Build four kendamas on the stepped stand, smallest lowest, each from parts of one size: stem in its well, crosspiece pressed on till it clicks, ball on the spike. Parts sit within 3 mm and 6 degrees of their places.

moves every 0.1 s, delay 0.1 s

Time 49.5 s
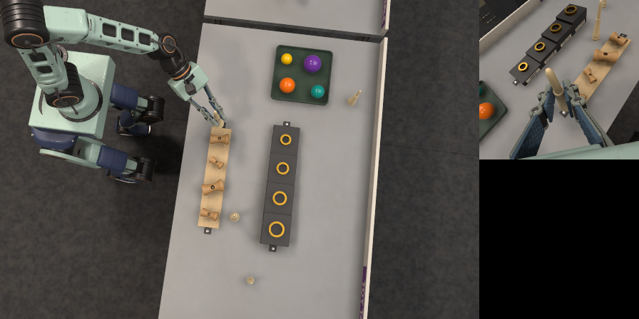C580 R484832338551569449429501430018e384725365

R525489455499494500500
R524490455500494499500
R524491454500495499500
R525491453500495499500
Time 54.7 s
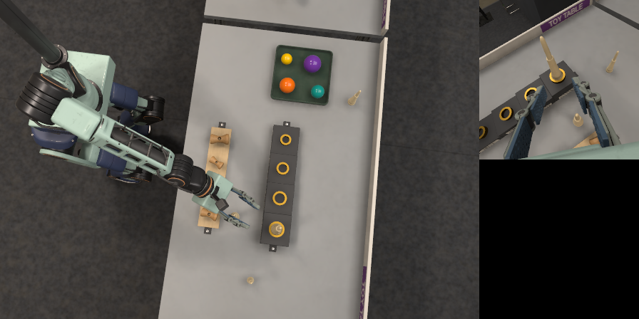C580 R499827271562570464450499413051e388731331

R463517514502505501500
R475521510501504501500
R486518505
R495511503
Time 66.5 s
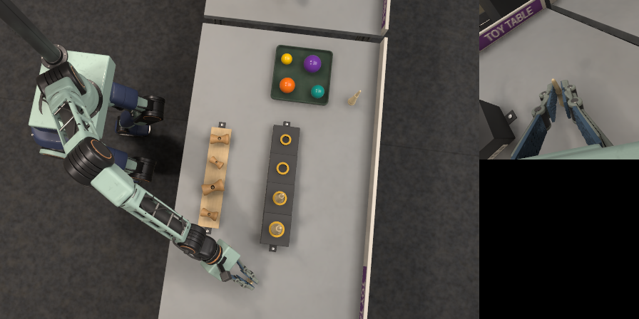C580 R507860218559566453437500422011e409766297

R500492501
R500483503
R499474512500499500500
R499469524500498500500
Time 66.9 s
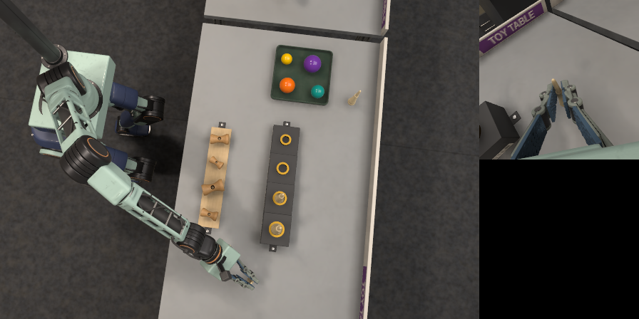C580 R507853220559566453438500422011e406762299

R499474536500497500500
R499482546501495500500
R500487549501495500500
R501488551500495501500
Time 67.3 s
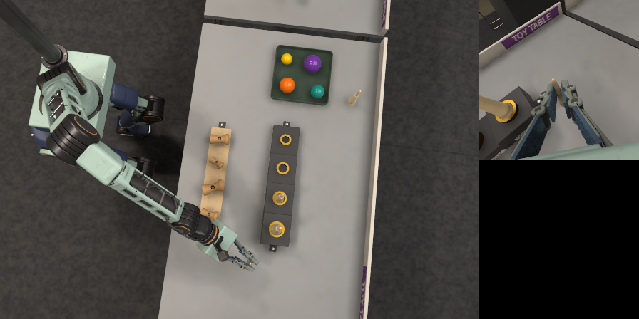C580 R506843239562565457443500418011e404749311

R503489552500496501500
R505490552501496500500
R507492552501495500500
R509494551500495501500
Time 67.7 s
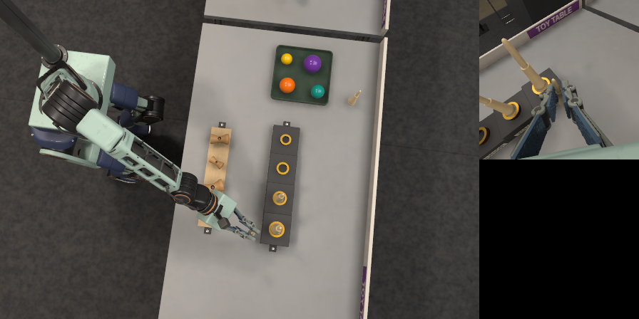C580 R508839261565566461448500414011e405739327

R511496551500495501500
R513497551500495500500
R515499550500495500500
R517500550500495500500
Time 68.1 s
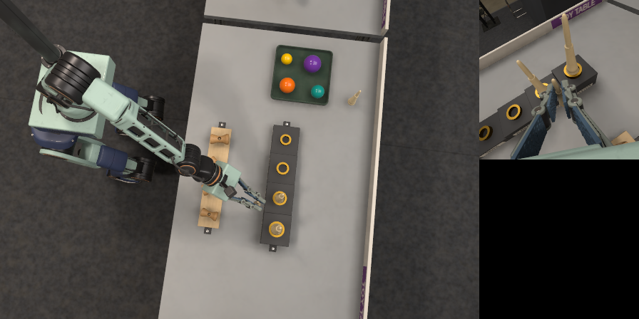C580 R514837283567566466455500411011e409736342

R518502548500496500500
R520504547500496500500
R523506548500495500500
R525508545500495500500
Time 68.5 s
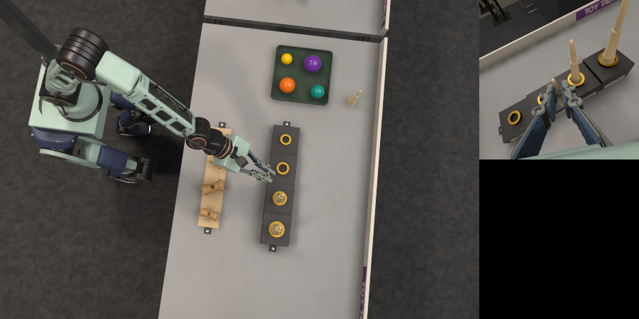C580 R522839304569566471461500408011e414736355

R525509543500495500500
R526511544500495500500
R524513543500496500500
R519514538500496500500
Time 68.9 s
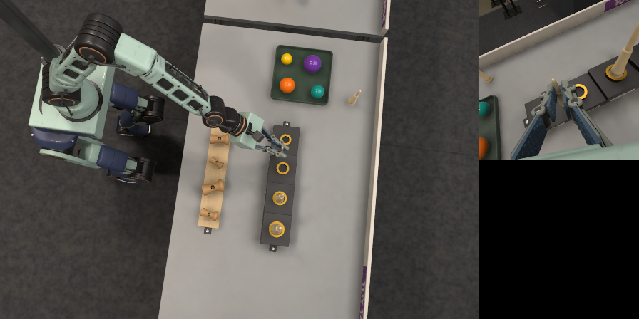C580 R533844323571566476468500405011e422741365

R513512529500497499500
R507509520500498499500
R503505510
hold
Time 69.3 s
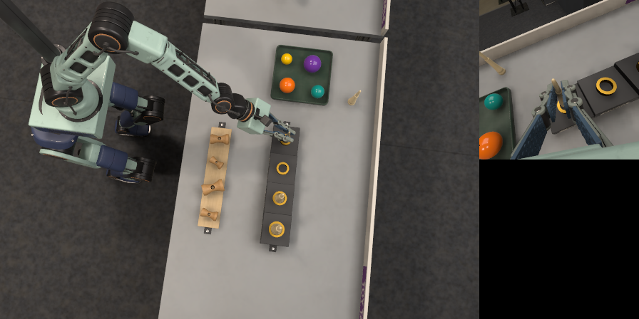C580 R537848332572566478470500404011e425744372

R500500500
hold
hold
R499503500
R499505500
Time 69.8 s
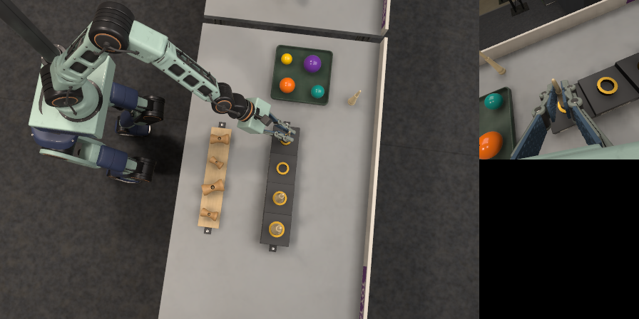C580 R537848332572566478471500404011e426744372

R499506500e502501498
R500505500
R500505500500500501500
R500506500
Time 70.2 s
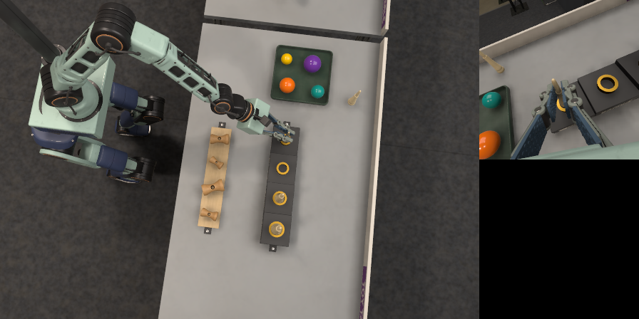C580 R537851333572566478471500404011e427745372

R500506500
R500505500
R500505500
R500505499
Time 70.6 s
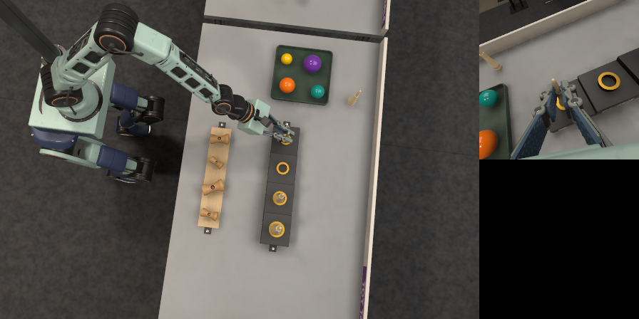C580 R537853333571566478471500404011e428747372

hold
hold
hold
R500500500500500500521
hold
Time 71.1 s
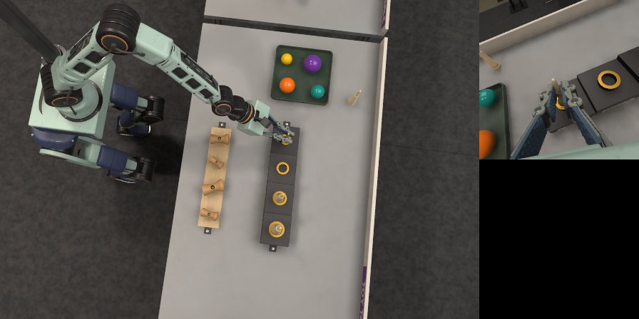C580 R537854332571566478471500404011e429747372

hold
hold
hold
hold
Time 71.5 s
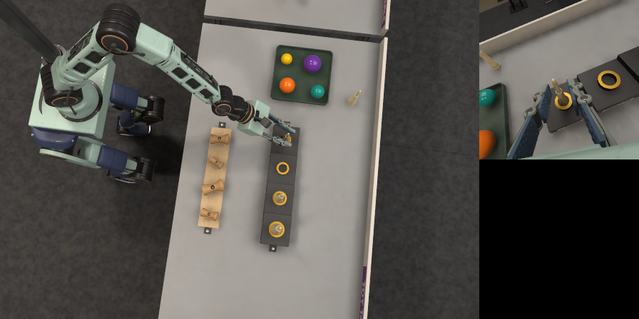C580 R537854332571566478471500404032e429747372

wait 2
R492497503500500500515
R483493506
R473488513
R470485519500499500500
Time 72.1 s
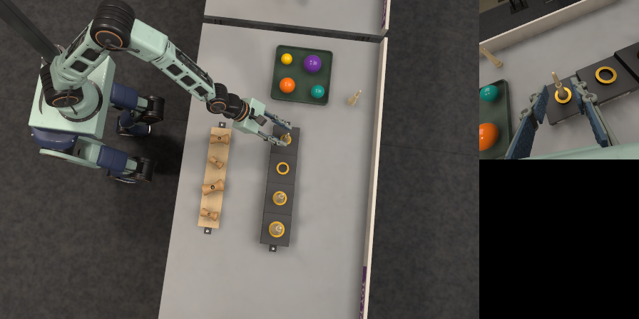C580 R530851335572566478471500404047e423743376

R487485530500497500500
R510487538500496500500
R528490540500496500500
R536491538500495499500
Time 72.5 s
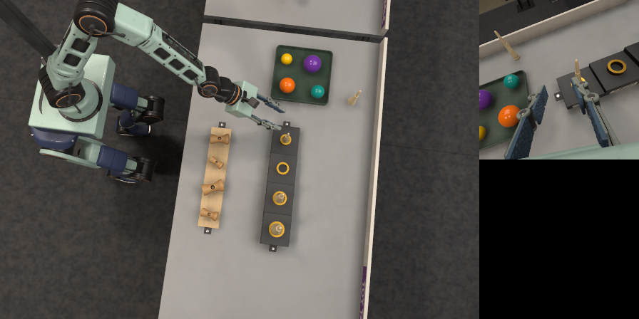C580 R532846350573566482476500403047e418741382

R541491532500495499500
R544491526500495499500
R547490520500494499500
R548490514500494499500
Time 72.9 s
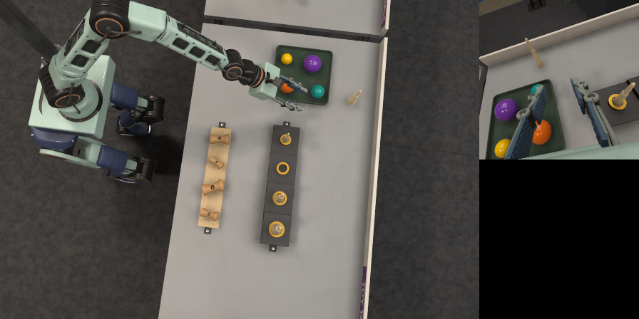C580 R551842362575565487483500401047e427747380

R551490508500494498500
R551493504500494498500
R549498503501494498500
R545502505501495498500
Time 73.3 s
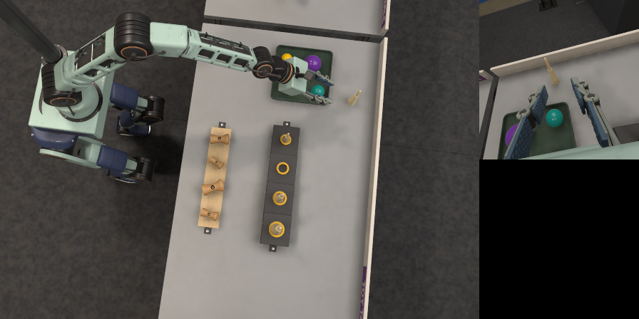C580 R573838365576564494492500400047e439758368

R533506507500496499500
R520508508500497499500
R509505505
R503502502
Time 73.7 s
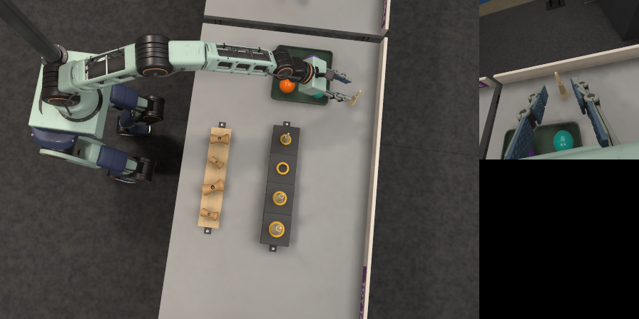C580 R583841368577564497495500400047e446768364

hold
hold
R504505499
R509512499
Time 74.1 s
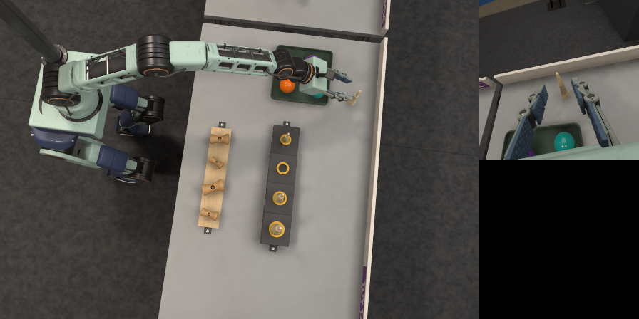C580 R584842368577563497495500400047e447769364

R515521499
R519525500
R519525499
R516522499
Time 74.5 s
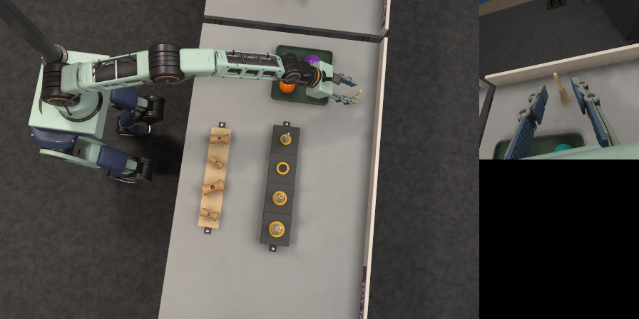C580 R591852368577564497495500400047e453782363

R512517499
R510513500
hold
R501502500
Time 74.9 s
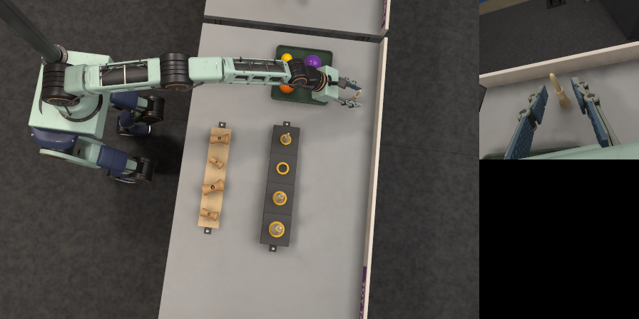C580 R595858367577564497495500400047e457791363

R500499500
hold
R500500500500500500460
R500499500500500500460
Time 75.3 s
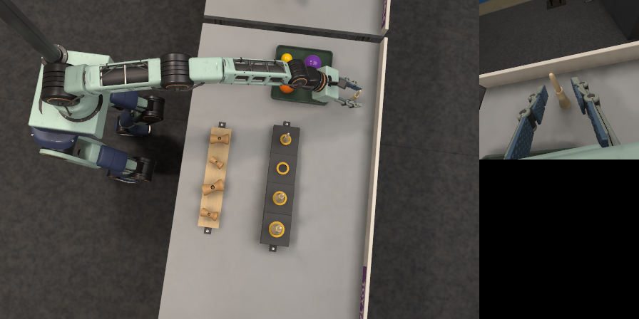C580 R595857367577563497495501400045e456791363

R500499500500500500460
R500500500500500500465
hold
hold
